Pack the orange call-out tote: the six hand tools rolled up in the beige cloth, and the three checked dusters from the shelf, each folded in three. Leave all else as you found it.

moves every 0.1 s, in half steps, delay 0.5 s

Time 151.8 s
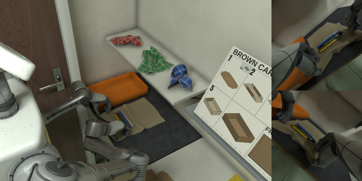C540 R477774484516598513575479563031t515527634i525574635m507574635r489575632e496707389 L451772527502600501410502456031t515473635i525425635m507426636r489425631e359735463

R501504498493500508500t500504499i499497499m500499499r500496500 L500506500500504500500t500499500i500503500m500501500
R500504500493500508500t501508499i499495499m500498500r500495500 L500506500t500497500i500503500m500502500r500504500
R502502501493500508500t500507499m500498500r500495500 L500504500501504498500t500493498i500505499m500502499r500505500
R500502500492500509500t500506499 L501504498t500501500i500501500m500501500r500499500
R500500500493500508500t499495501i500504501m500501500r500504500 L501504498500502500500m500500501r500497500
R500500500494500506500t499493502 L498504499500502500500i500498501m500499501
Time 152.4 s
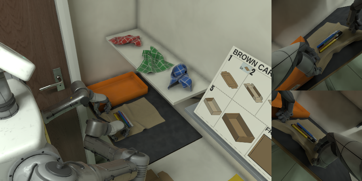C540 R476774483512599511575484564025t515530634i525570635m507571635r489571632e497706389 L450773527502600501410502457023t516467633i525428635m506428635r489429631e359735464

R501500498496500507500t498492502 L498502499500504500500
R499500497497500505500t499493501r500502500
Rt499494501 Lt500502501
hold
Rt499496501 Lt499503501
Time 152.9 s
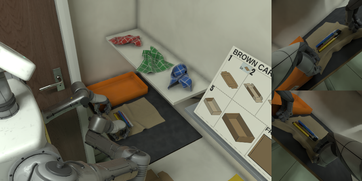C540 R476775484505600504576494564018t516535633i524568635m507569635r489568632e497705390 L451775528503600501409503459021t516468634i525430635m506430635r489429631e358734464

L498502499
hold
Rt500502500i500497500m500497500r500496500 Lt500499501i500504500m500503500r500503500
Rt501506500i500495500m500496500r500494500 L500502500t501497501i500506500m500505500r500505500
Ri500495500m500496500 Lt501496500i500506500m500505500r500505500
Rt501506500i500494500m500496500r500494500 Lt501494500i500506500m500505500r500505500
Rt501506500i500494500m500496501r500494500 Lt501493500i500506500m500505500r500505500
Rt501506500i500494500m500495501r500494500 Li500506500m500505500r500505500
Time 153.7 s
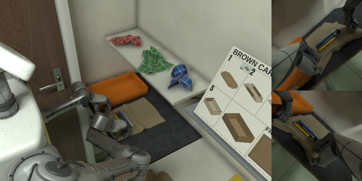C540 R476775484502600502576497565024t515530635i524570636m507570635r489571632e497705390 L451775528503600501408503461022t516468634i525430636m506430635r489429631e358734465

Rt501507500i500494500m500495500r500494500 Lt500498499i500507500m500506500r500506500
Rt501508499i500494499m500494499r500494500 L501504498i500507499m500506500r500506500
Rt501508499i500494499m500494499r500494500 Li500507498m500506500r500506500
Rt501508499i500494499m500495500r500494499 Lm500506499r500506500
R501502498t501504499m500495500 Lt501496499i499500500m500501499r500506499
